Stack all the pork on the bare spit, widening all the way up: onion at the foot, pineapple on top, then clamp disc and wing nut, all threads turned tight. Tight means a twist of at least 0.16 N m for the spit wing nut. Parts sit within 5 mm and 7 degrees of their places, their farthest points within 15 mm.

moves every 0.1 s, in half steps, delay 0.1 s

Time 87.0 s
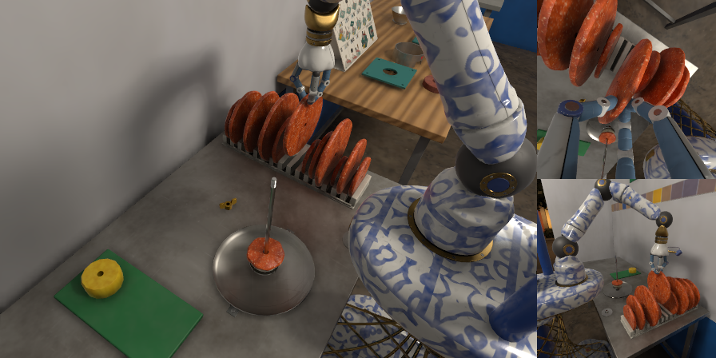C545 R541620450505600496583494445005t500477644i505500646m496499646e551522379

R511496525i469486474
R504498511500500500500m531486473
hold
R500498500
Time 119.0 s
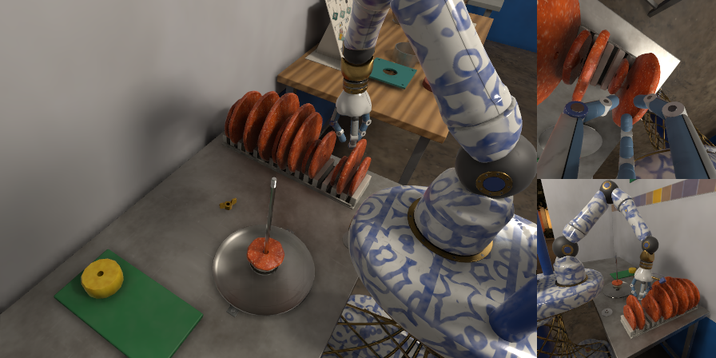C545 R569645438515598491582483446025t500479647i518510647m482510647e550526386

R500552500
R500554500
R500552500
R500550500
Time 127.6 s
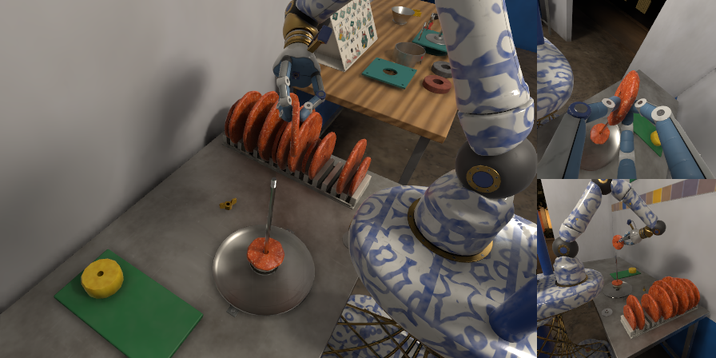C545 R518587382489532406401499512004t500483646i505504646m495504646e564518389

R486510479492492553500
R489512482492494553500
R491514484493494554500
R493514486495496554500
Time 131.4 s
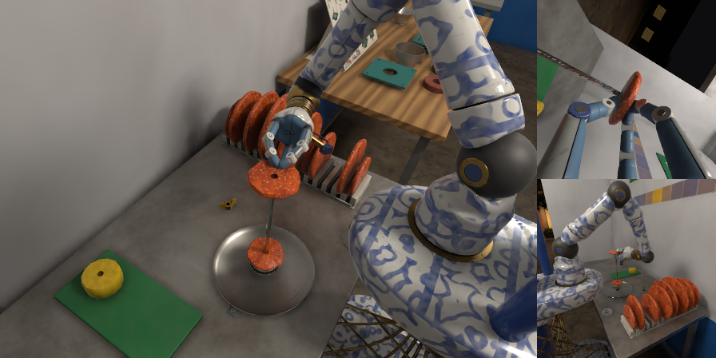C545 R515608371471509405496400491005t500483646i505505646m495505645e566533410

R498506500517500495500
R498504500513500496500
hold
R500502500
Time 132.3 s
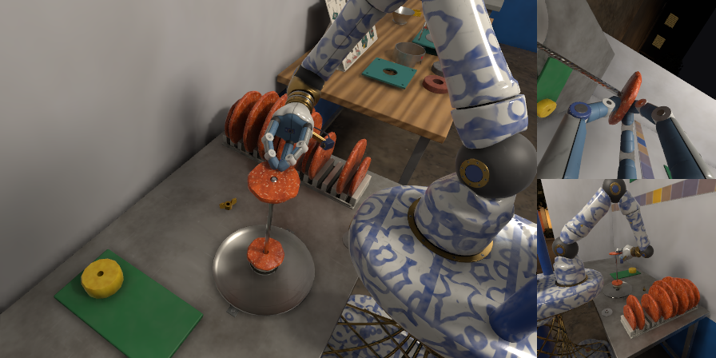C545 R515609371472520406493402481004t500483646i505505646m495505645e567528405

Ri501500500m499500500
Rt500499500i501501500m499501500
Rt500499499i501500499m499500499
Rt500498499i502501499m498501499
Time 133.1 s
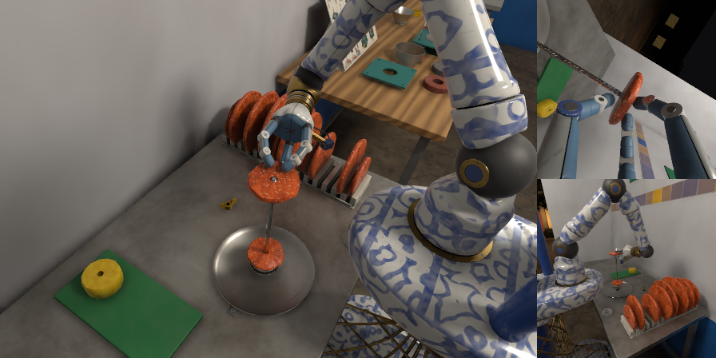C545 R515610371472521406493402480033t500470646i518512646m481511646e567528405

Rt500483500i517509500m483509501
Rt500490500
Rt500497500
Rt500502500
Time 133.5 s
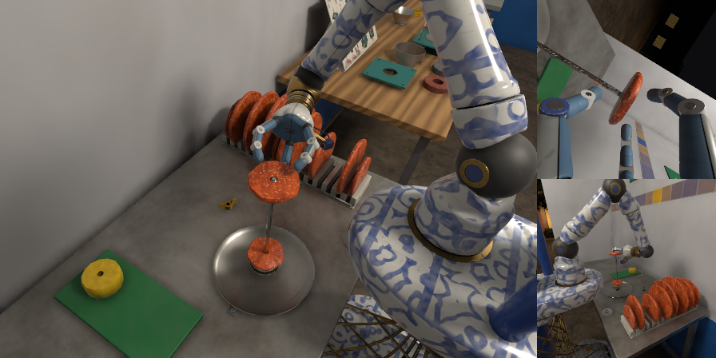C545 R515609371472521406493402480072t500453647i537521647m463521647e567528405

Rt500503500
R500502500i501500500
R500502500504500499500
R500500502509500498500
R502498502515500497500
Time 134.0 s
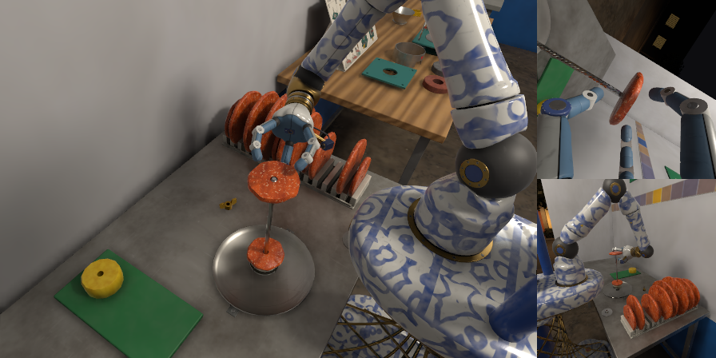C545 R515610371472522407493402479073t500455647i538522646m462522647e567528405

R502498500520500494500
R500498500524500492500
R500498500526500493500
R500498500528500493500
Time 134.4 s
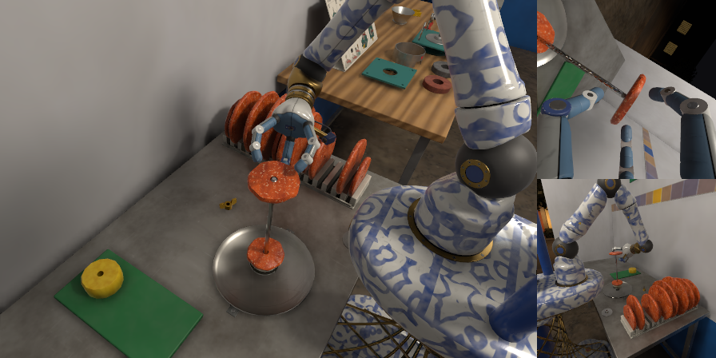C545 R515610371473535410489406467073t500455647i538522646m462522647e569522399

R498496500528500493500
R498496498528498491500
R498496498530500492500
R499496496532500492500
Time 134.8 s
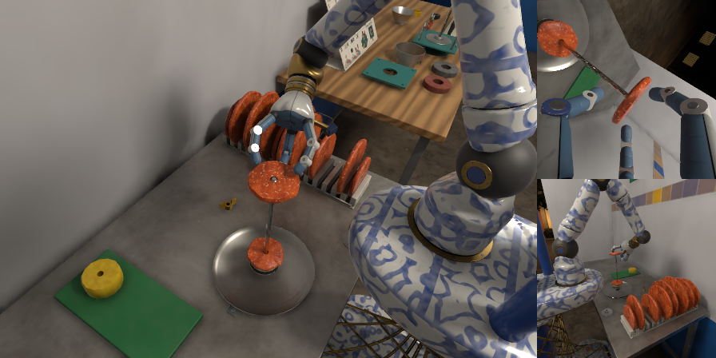C545 R515610372476553419484415449073t500455647i538522646m462522647e572515390

R499496494530500492500
R497496493531500490500
R497494493531500490500
R496494491530500492500
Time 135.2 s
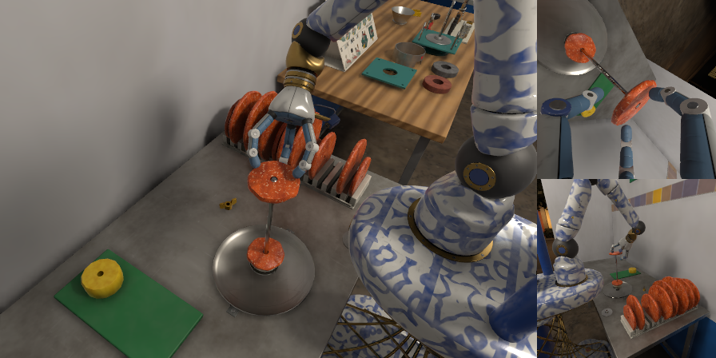C545 R514610371480571433479430432073t500455647i538522646m462522647e575510379

R496494489528500493500
R496494489526498493500
R496494489524498492500
R496494489522500494500
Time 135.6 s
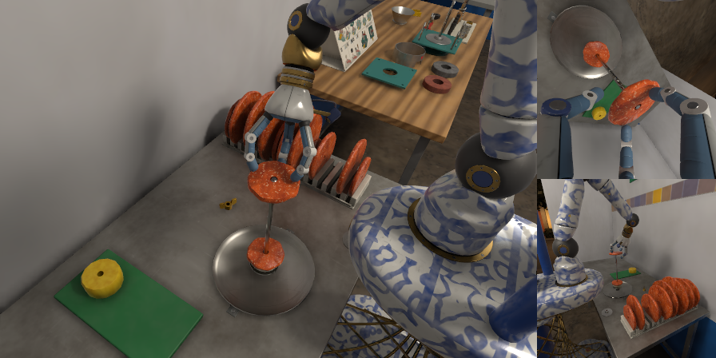C545 R514609370485585449476447419073t500455647i538522646m462522647e579506370

R498494489517500495500
R500498492513500496500
R498502498
R500508502
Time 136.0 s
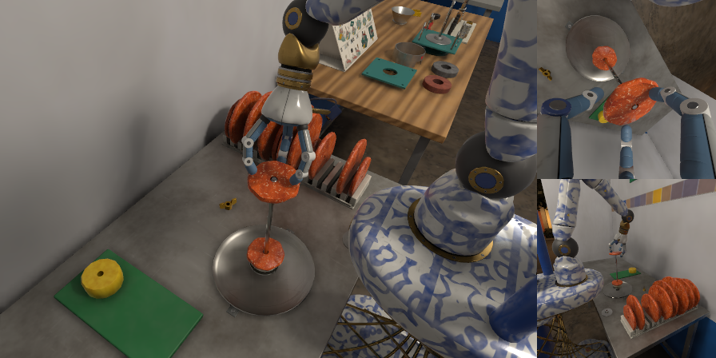C545 R513608368488591460474459413073t500455647i538522646m462522647e581505365

R501514504
R501518504
R501522504
R501522504
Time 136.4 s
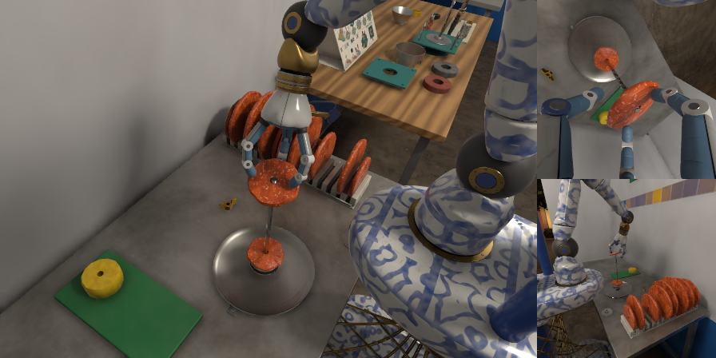C545 R513610368488591461474459413075t500455647i538525646m461524647e580505366

R502522502i500495501m500496500
R500520500i499494501
Rm501493500
Ri499492501m501493500
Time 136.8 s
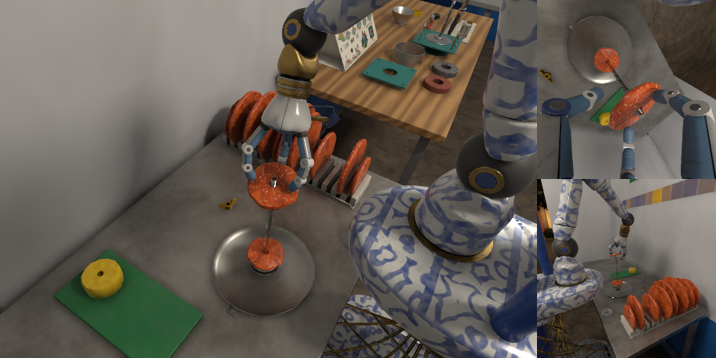C545 R513613369488591460474458413076t500455647i538527646m461526646e579506368

Ri499491501m501492500
Ri500491500m501492500
Ri500491500m501492500
R500508502i500492499
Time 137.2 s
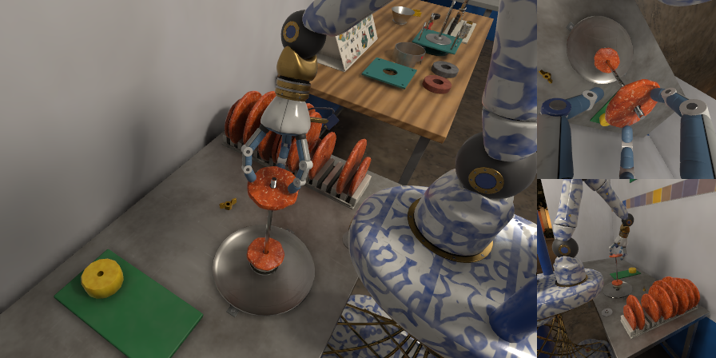C545 R513614369488591460474459413074t500455647i538524647m461523647e579506368

R500518500
R500534500m501498500
R500556498i499498500
R500574498i500499500m501500500
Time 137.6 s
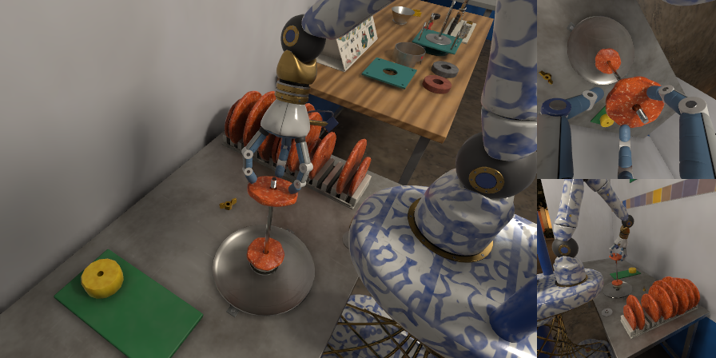C545 R514616369488591461474459413071t500455647i539518646m461519646e577506369

R498586498
R499590496i499500501m501501501
R499592496i499501501
R501592496m500502501
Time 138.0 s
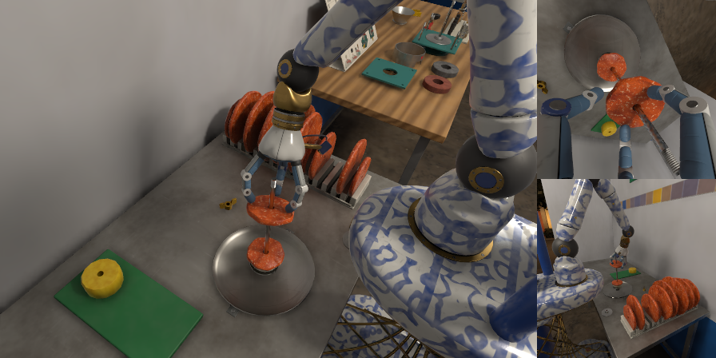C545 R513632369488591460474459413071t500455647i539518646m462519646e568511377

R501590496i499502501
R500590498i499501500m500501500
R500590498e447556543
R500586498m500498500
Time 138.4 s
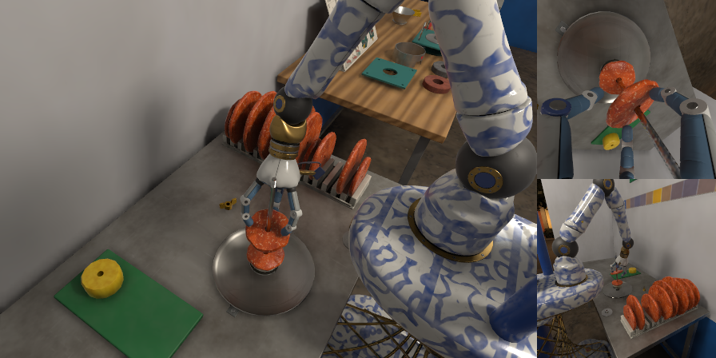C545 R513649368489591460474459413074t500455647i538524647m462524647e558521387

R500572498m500496500
R500558500i499494501
R500546502m500494501
R500536502i499493501m500493501
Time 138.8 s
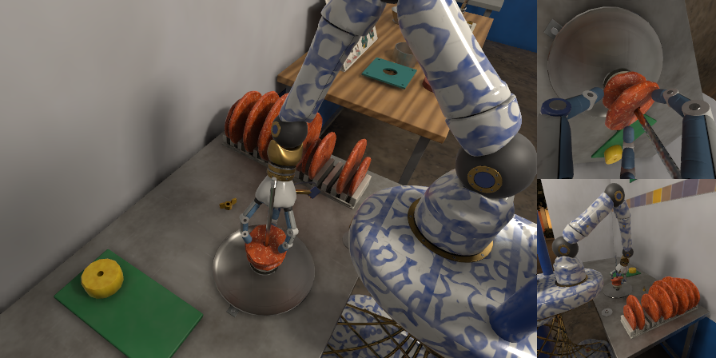C545 R513663368489591460474458413076t500455647i538527646m462526646e550531394

R500526500i500492500m499492500
R500516500i500492500
Rm499493500
Ri500492500m499493501
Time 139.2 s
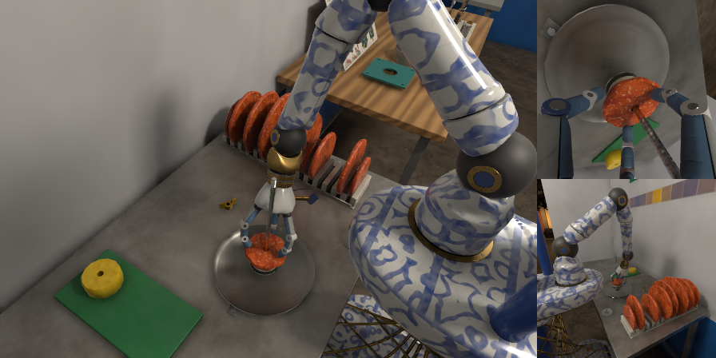C545 R513667368488591460474458413074t500455647i538525647m462524646e549534397

Ri500491500m499492501
hold
Ri500491500
Rm499491500
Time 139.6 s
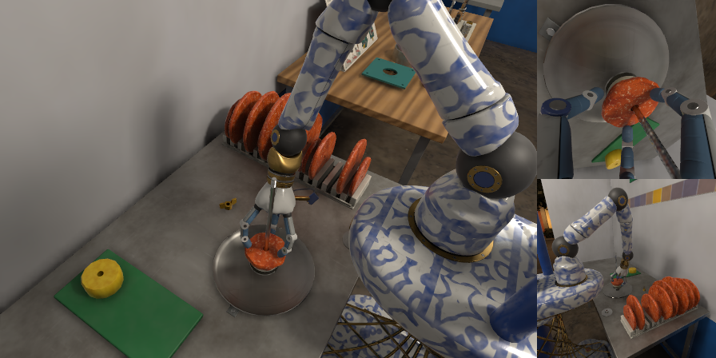C545 R513667368488591460474458413074t500455647i538524647m462524647e549534397

R501508504i500491500
R501502504
R503488515m499491500
R509472528t500501500i499493500m500493500
R513456545500502498500t500506500i494500500m506500500
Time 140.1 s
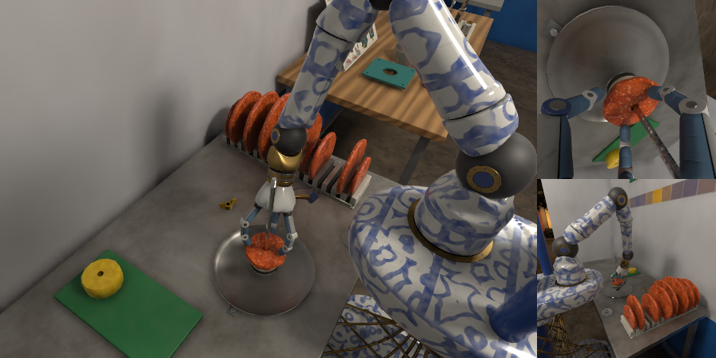C545 R514665369488591461474459413071t500455647i539517647m460518647e550533396

R520446565500504498500t500512500i489500500m511500500
R523444580503512496500t500513500i486498500m514499500
R526446585503522494500t500513500i488496500m512496500e540462481
R529446581502532490500t500513500i489495500m511495500
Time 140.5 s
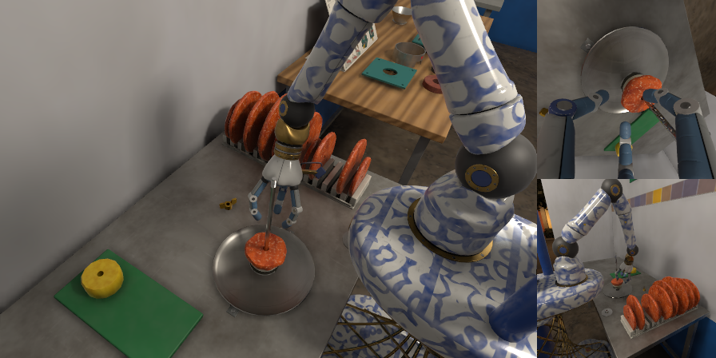C545 R517655382488592462470460413052t500466647i530516647m469516647e558525394

R530446577504540489500t500505498i494497498m506497498
R532448576505546487500t500516494i480489491m520489491
R534448576505548487500t500503500i497499500m504498500
R536448576505548487500t500509497i490495496m510494496
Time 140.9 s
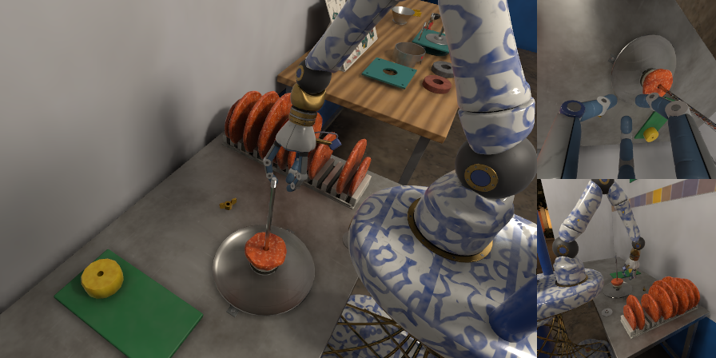C545 R524644398484594468444465425026t500478645i518510645m482510645e566517389

R540450577505548487500t500515492i483490489m517490489
R541454573504548489500t500497502i505503503m495503503
R541458571505548487500
R541460569507550487500
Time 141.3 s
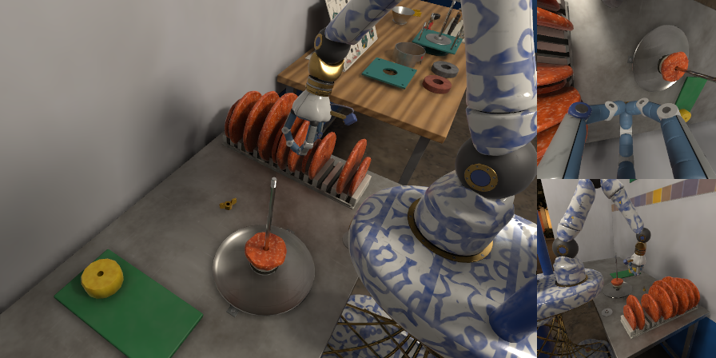C545 R532633414483596477419473448000t500490641i506503640m493503640e573512385

R540464567507550487500
R539470563505550487500
R539476561505550485500
R537484558505550485500
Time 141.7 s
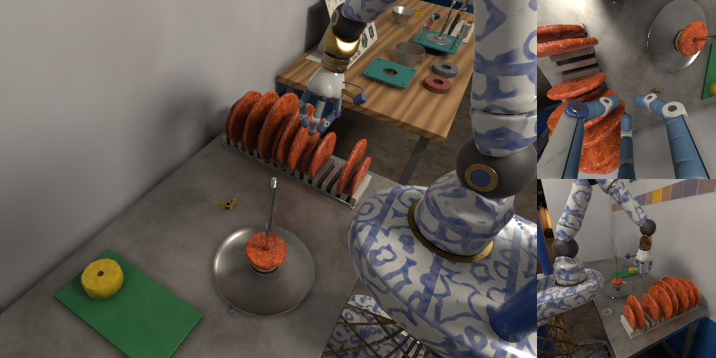C545 R541626428485598486404482480025t500479647i518510647m482510647e576510382

R536490554507550487500
R535500550507550487500
R533508541505550487500
R526518536505548487500
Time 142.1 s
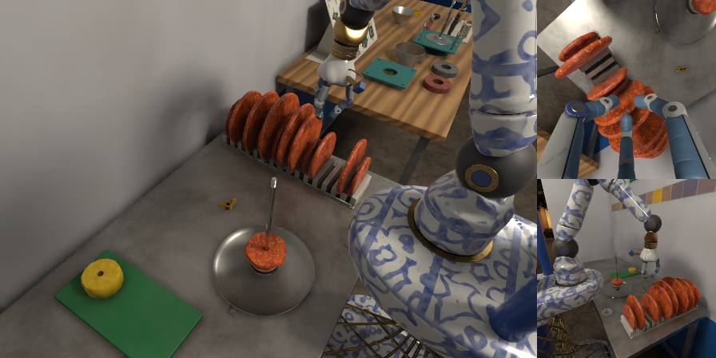C545 R549623440491599494402492516026t500479647i518510647m482510647e575511383

R521526529506546489500
R515530517506540491500
R512528511504530493500
R507520505501518494500
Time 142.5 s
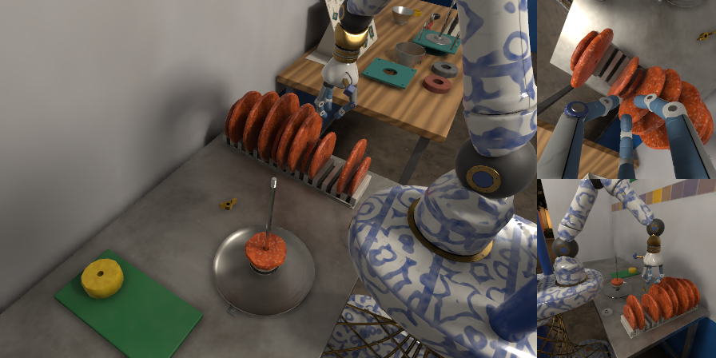C545 R554628446497600499412498547026t500479647i518510647m482510647e570514386

R504512503501508496500e481508502
R500506500
hold
R500502500
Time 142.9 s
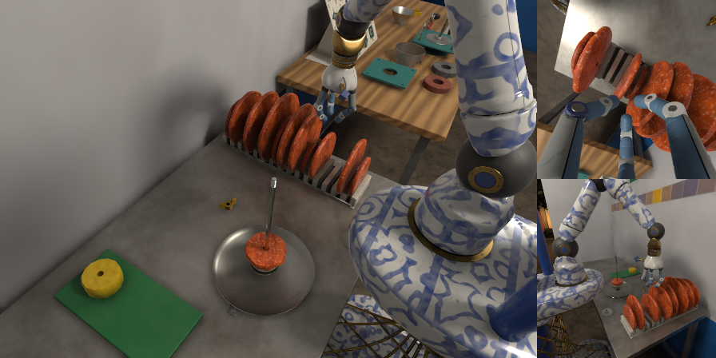C545 R555631447500600500416501555026t500479647i518510647m482510647e567516387

hold
R500500500500502500500
hold
hold
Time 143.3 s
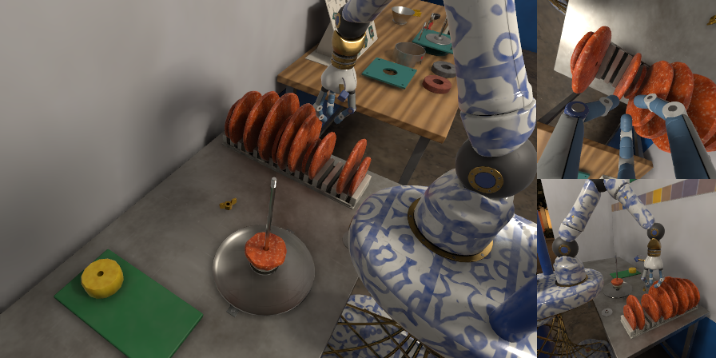C545 R555632447500600500417500555026t500479647i518510647m482510647e567516387

R500506502
R500514502
R500528502
R500540502
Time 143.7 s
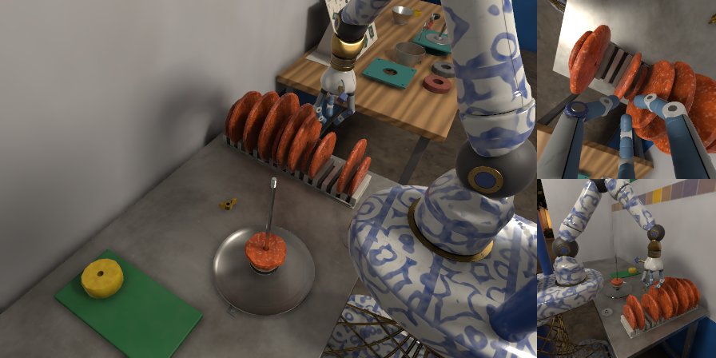C545 R554634447500600500417501555026t500479647i518510647m482510647e566516388

R500552502
R500558500
R502558500
R500554500502500502500
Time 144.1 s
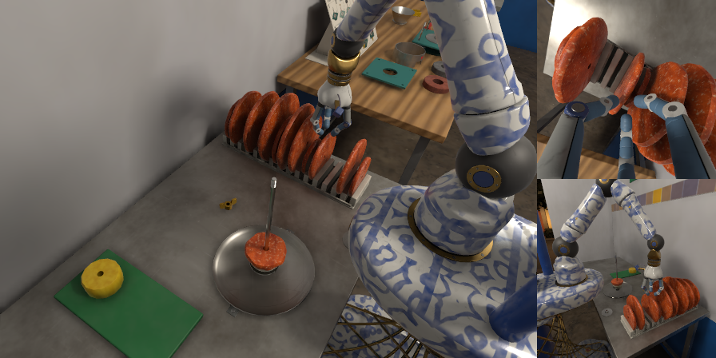C545 R555645447501600500417501555026t500479647i518510647m482510647e563521393

R500544500
R500532498
R500518500
hold
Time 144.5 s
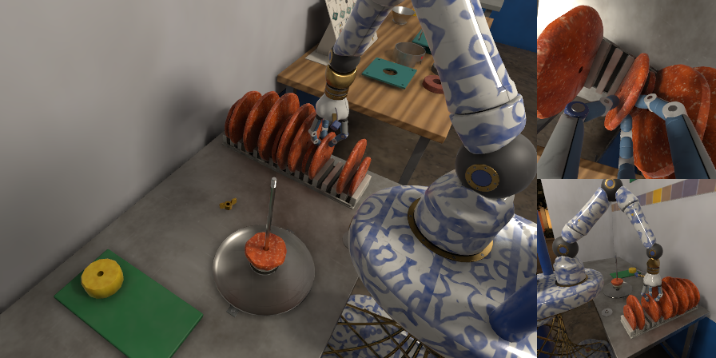C545 R555653447500600500417500555026t500479647i518510647m482510647e561525398

hold
R500500500t500503500i497498500m503498500
Rt500506500i495497500m505497500
hold
Rt500506500i495497500m505497500
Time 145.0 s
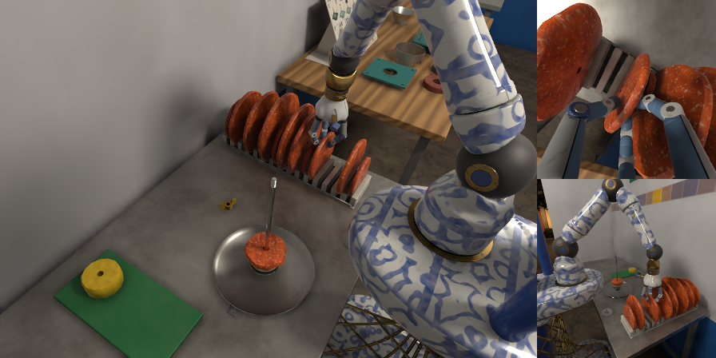C545 R554654448500600500417500555019t500483647i515509647m484509647e561526399

Rt500500499i499499499m506497499
Rm506496499
Rt500508497i493495496m507495496
Rt500518492i482489489m517489488
